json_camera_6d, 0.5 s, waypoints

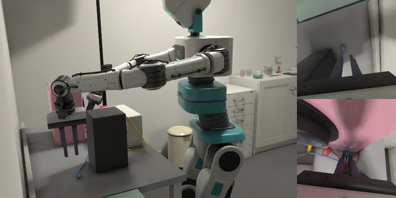R -352 126 1588, -35 93 6, -38 -20 90, 16. L -284 195 1056, 1 92 39, -95 13 -29, 26. Base. Camera 520, -3 -97 -23
{"right": {"position": [-0.352, 0.126, 1.588], "rotation": [-0.853, -0.297, -0.430, -0.384, -0.202, 0.901], "gripper": 0.016}, "left": {"position": [-0.284, 0.195, 1.056], "rotation": [0.314, 0.372, -0.873, -0.949, 0.130, -0.286], "gripper": 0.026}, "base": [0.000, 0.000, 0.000]}

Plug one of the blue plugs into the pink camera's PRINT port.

{"right": {"position": [-0.363, 0.127, 1.584], "rotation": [-0.850, -0.305, -0.430, -0.384, -0.202, 0.901], "gripper": 0.000}, "left": {"position": [-0.284, 0.195, 1.056], "rotation": [0.307, 0.373, -0.876, -0.952, 0.129, -0.278], "gripper": 0.026}, "base": [0.000, 0.000, 0.000]}
